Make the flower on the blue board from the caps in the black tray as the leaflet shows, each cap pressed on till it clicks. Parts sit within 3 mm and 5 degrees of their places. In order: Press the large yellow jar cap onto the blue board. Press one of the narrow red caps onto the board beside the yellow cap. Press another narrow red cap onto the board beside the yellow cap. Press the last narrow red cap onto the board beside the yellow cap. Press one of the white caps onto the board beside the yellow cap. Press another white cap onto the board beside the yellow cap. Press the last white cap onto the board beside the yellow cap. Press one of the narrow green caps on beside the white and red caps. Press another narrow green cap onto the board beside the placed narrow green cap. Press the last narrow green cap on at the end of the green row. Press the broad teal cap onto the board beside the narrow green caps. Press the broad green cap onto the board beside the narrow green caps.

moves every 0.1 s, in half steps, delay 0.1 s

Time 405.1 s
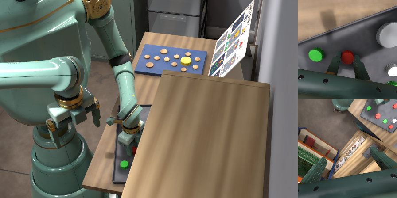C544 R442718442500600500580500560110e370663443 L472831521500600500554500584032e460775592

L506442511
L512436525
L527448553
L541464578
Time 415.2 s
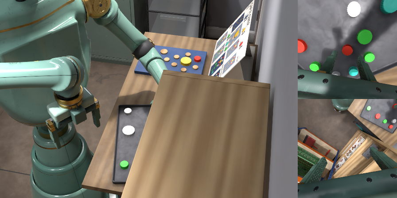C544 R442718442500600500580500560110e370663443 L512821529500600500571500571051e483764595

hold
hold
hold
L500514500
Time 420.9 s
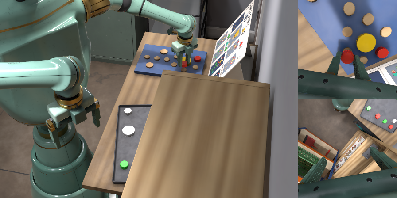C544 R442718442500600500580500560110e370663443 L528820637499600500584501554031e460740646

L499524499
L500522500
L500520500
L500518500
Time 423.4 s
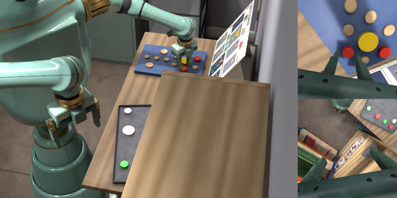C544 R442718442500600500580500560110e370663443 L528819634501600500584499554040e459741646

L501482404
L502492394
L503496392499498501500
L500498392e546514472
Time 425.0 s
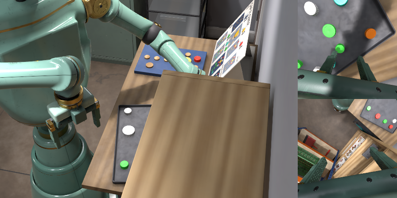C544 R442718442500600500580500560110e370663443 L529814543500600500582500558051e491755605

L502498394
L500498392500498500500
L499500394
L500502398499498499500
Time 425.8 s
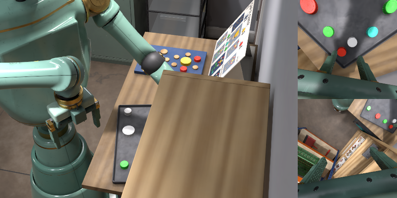C544 R442718442500600500580500560110e370663443 L530816499500600501580500560051e493755560

L498524487
L499516499
hold
hold
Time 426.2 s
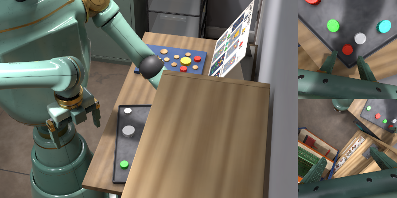C544 R442718442500600500580500560110e370663443 L530820494500600501579500561051e491753554

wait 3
L499500501
hold
hold
L499514501
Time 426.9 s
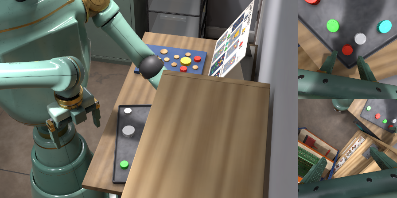C544 R442718442500600500580500560110e370663443 L530821494500600500579500561051e491753554

L497528503
L496534502
L499534501
L499528501
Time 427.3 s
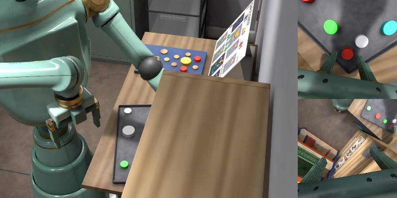C544 R442718442500600500580500560110e370663443 L529827494500600500579500561051e490753553

L499520501
L500512500
hold
hold
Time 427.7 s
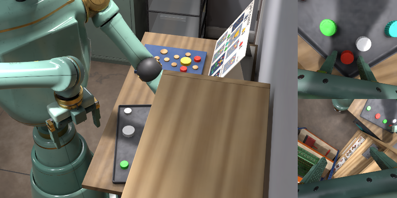C544 R442718442500600500580500560110e370663443 L529831494500600500579500561051e489753550

L499498501500498500460
L499498501500498500460
L499498501500500500467
hold
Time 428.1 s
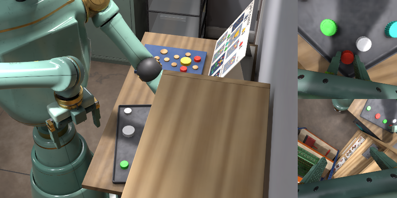C544 R442718442500600500580500560110e370663443 L529831495500600500579500561032e489753550

L500500500
hold
hold
hold
L500480500
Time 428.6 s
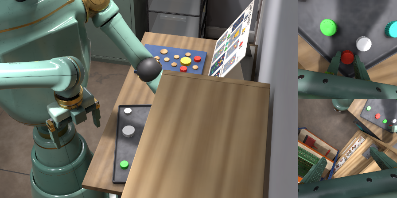C544 R442718442500600500580500560110e370663443 L529831494500600500579500561032e489753550

L499460501
L499446513500498500500
L498440528500496500500
L497446555500496503500
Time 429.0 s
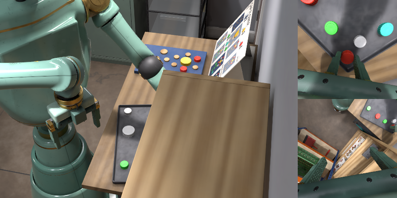C544 R442718442500600501580500560110e370663443 L529822496501600500578499562032e490755555

L496458582500496503500
L495476598501494501500
L494492602501494501500
L494498605501494501500
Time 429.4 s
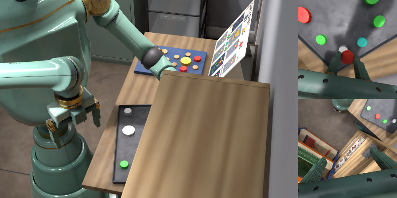C544 R442718442500600501580500560110e370663443 L528814514501600499576500565032e492759574

L495500603501494501500
L495502603500494503500
L494502605500494503500
L494500605501494501500e485478594
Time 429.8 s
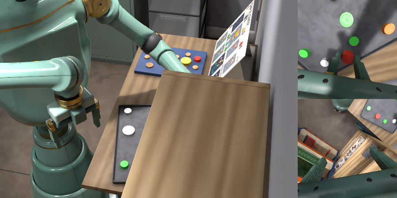C544 R442718442500600501580500560110e370663443 L527814536501600499573500568032e491758597

L494500602501494501500e481474590
L494500602501494501500e478468587
L495500603501494501500e474466583
L495500603500494500500e468466577
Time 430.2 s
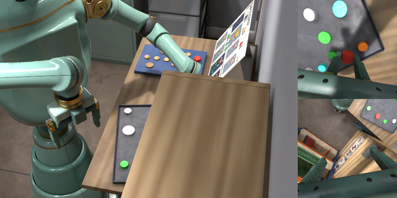C544 R442718442500600501580500560110e370663443 L526814559500600499570500571032e487752617

L494500602501494499500e463468570
L494500602503494500500e458472562
L494500602501494501500e452476553
L494500602501494499500e449480548
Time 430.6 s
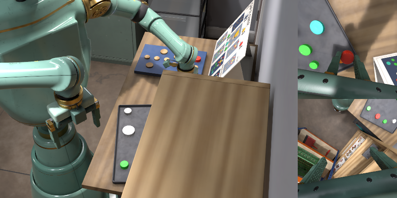C544 R442718442500600501580500560110e370663443 L525814581500600499567501574032e479745633

L494500602501494499500e446484542
L494500602501494501500e448486534
L494502602501494501500
L494502602501494499500
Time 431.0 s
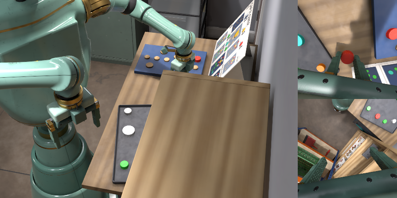C544 R442718442500600501580500560110e370663443 L524814604500600499564501577032e467741643

L494500602501494499500
L492500601501494499500
L494500599503494500500e466498509
L495500601503494500500e465516497
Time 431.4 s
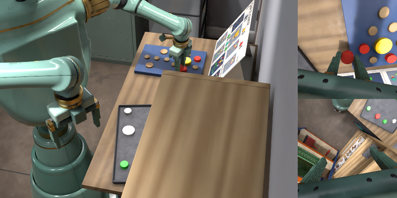C544 R442718442500600501580500560110e370663443 L522814627500600499560500580032e457738648

L494502599500494500500e472516495
L494502596500494500500e486504500
L494504591
L495508575503496500500
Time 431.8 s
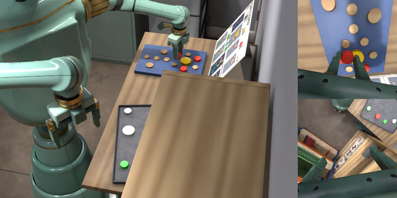C544 R442718442500600500580500560110e370663443 L521814649500600499557501582032e451740648

L496512560501494499500
L499514538501494499500
L500516520
L499510507
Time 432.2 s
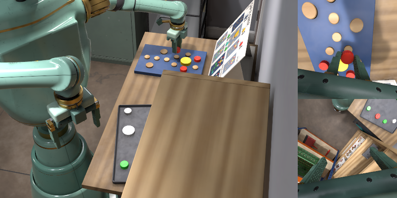C544 R442718442500600500580500560110e370663443 L521817660500600500554500584032e452740648

hold
hold
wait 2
L501500499
L503500500
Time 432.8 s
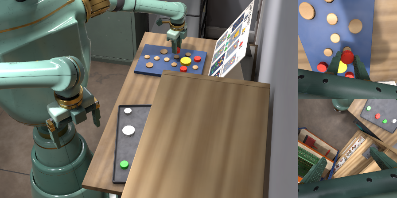C544 R442718442500600500580500560110e370663443 L521818661500600500554500584032e452741647

hold
hold
hold
L499510499
L497522497
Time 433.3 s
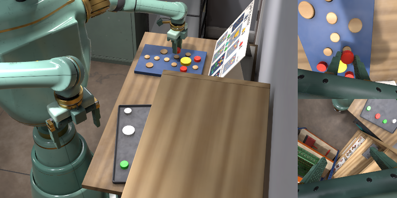C544 R442718442500600500580500560110e370663443 L521818661500600500554500584032e453741647

L497526497
L499526499
L500524500
L500522500
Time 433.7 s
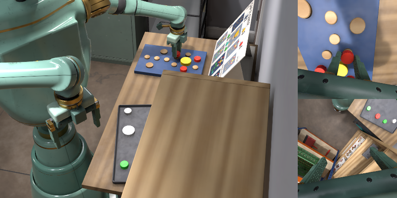C544 R442718442500600500580500560110e370663443 L521824660500600500554500584032e454743645

L499518499
L500516500
L500516500
L500518500
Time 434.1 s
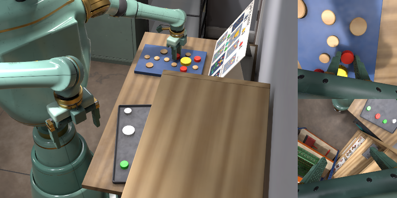C544 R442718442500600500580500560110e370663443 L521827660500600500554500584032e455745644

hold
hold
L500508500
L500498500
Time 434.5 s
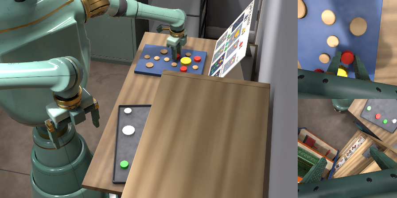C544 R442718442500600501580500560110e370663443 L521827660500600500554500584032e455745644

L501496499
L501494499
hold
hold
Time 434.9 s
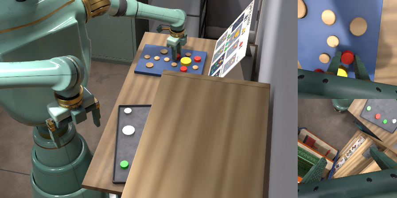C544 R442718442500600500580500560110e370663443 L521827660500600500554500584032e455745644

hold
L500496500
L500498500500500500515
L500498500500500500508
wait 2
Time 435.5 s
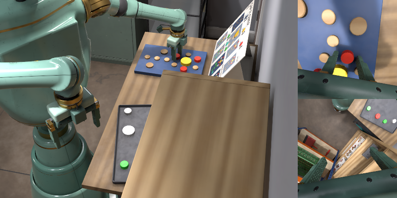C544 R442718442500600500580500560110e370663443 L521827660500600500554500584040e455745644

L499498501
L499482499
L497464497
L487458482500502500500
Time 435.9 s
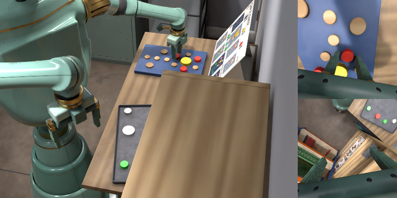C544 R442718442500600500580500560110e370663443 L521824660500600500554500584040e454744645

L474460461500504500507
L460472437499506501500e446496507
L450486422499508501500e439522489
L447496416499508501500e439526483
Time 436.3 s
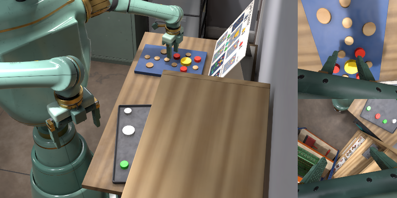C544 R442718442500600500580500560110e370663443 L514817650500600500557500582047e446741648

L447500414497508500500e449514487
L446500412499508501500e454508490
L446500412499510501500
L446502412499510501500
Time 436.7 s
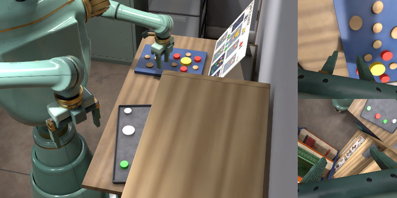C544 R442718442500600500580500560110e370663443 L502816631501600500562499578047e433744645

L444500414499510501500
L446500415499508501500e468514481
L447500414499508501500e471520478
L446500412499510501500e477520478
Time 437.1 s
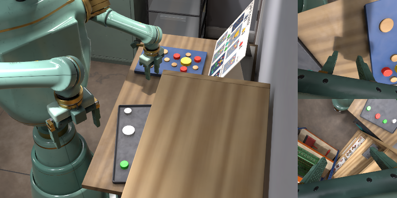C544 R442718442500600500580500560110e370663443 L490816612500600500567500574047e426746642

L446500415499510501500e478520476
L447500414499510501500e480522472
L447500414499508501500e481526468
L449502418499508501500e481526465
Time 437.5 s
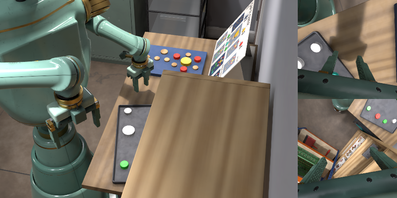C544 R442718442500600500580500560110e370663443 L478816593500600500573500569047e420751636

L452504423500510500500e481526462
L459506436500508500500
L468510450499508501500
L481516468499508501500
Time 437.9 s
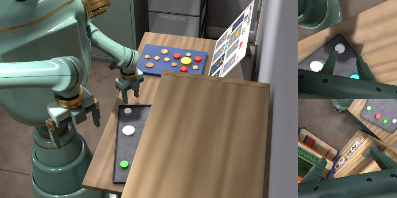C544 R442718442500600500580500560110e370663443 L468818577500600500577500564047e416757628

L488518483500506500500
L494510494
hold
hold
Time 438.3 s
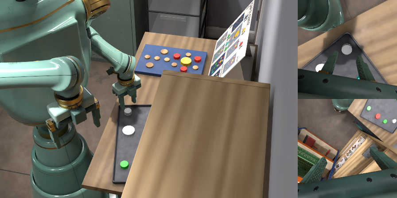C544 R442718442500600500580500560110e370663443 L466820574500600500579500561047e416758626

hold
L500500500
hold
L499500501
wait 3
L499514499
L498528496
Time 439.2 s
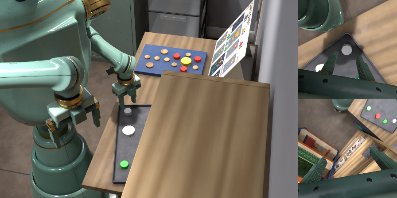C544 R442718442500600500580500560110e370663443 L466821574500600500579500561047e416758626

L498534496
L499536499
L500532500
L500522500
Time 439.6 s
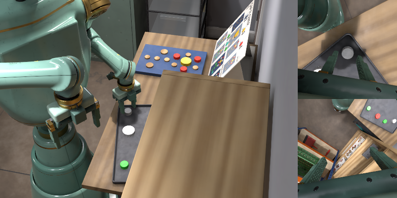C544 R442718442500600500580500560110e370663443 L466828574500600500579500561047e417759626

L500510500
L500502500
hold
L500500500500500500460
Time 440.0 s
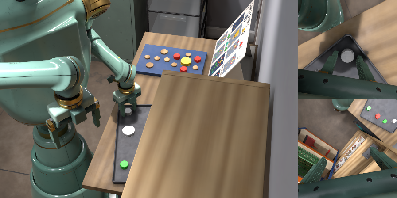C544 R442718442500600500580500560110e370663443 L466831574500600500579500561047e418760625

L499500501500500500460
L499500501500500500460
L500498500500500500490
L500498500500500500490
L500500500500500500490
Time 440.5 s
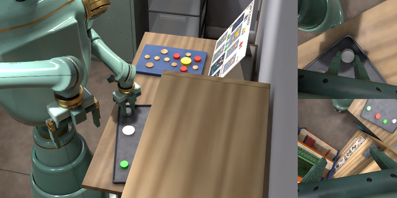C544 R442718442500600500580500560110e370663443 L466831574500600500579500561030e418760625

hold
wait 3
L500480500
L501460501
L509446508500498500500
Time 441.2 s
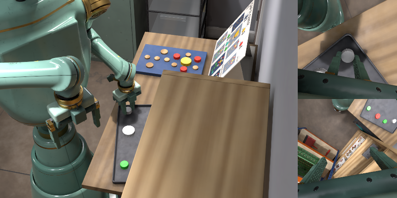C544 R442718442500600500580500560110e370663443 L466828574500600500579500561030e417759626

L520440519500494500500
L542448540501492501500
L562462557501492501500
L575478563500492500500
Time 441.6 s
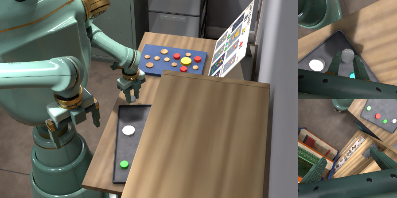C544 R442718442500600500580500560110e370663443 L473816580500600500576500565030e418758628

L577492568500492500500e544492526
L577498568500492500500e543494522
L577500568500492500500e544492520
L578500569501492499500e544492517
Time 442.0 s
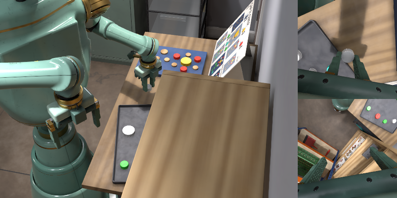C544 R442718442500600500580500560110e370663443 L490815594499600500572501569030e428756634

L578500569501490499500e544492515
L577500568501490499500e547494512
L577498568500492497500e548494507
L575498566500492497500e551494504
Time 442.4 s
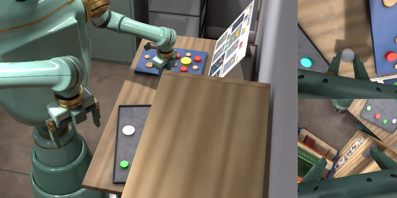C544 R442718442500600500580500560110e370663443 L507815609499600500567501574030e439754638

L575500566501490499500e554494502
L577502568501490499500e559494499
L577500568501492499500e562492496
L572500566501492499500e562492493
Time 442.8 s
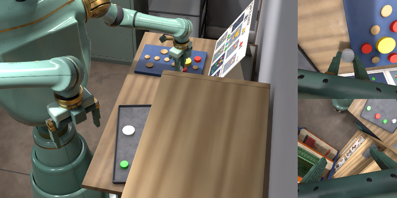C544 R442718442500600500580500560110e370663443 L525815624500600499562501579030e452753638

L568504562501492499500
L558508552503492500500
L545512540504492498500
L527516526503494497500
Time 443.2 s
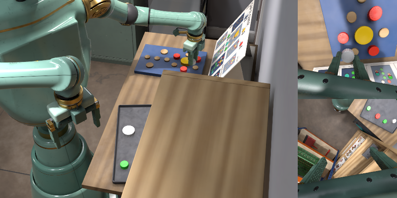C544 R442718442500600500580500560110e370663443 L539816637499600499556501583030e466750636

L514518514501494499500
L503512506
hold
hold
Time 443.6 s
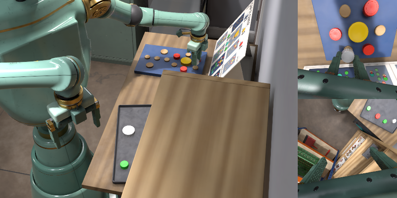C544 R442718442500600500580500560110e370663443 L542818639500600499554500584030e471750634

L500500500
hold
L500500500
L500510500
L501520501
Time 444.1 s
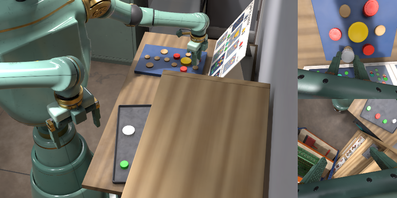C544 R442718442500600500580500560110e370663443 L542819639500600500554500584030e471750634

L501522501
L501522501
L500522500
L500520500
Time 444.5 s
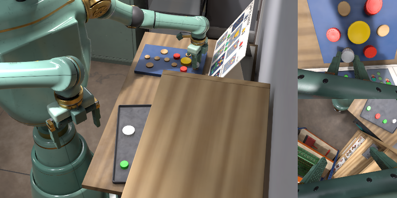C544 R442718442500600500580500560110e370663443 L542824640500600499554501584030e472751632

L500518500
L500514500
L500514500
L500518500
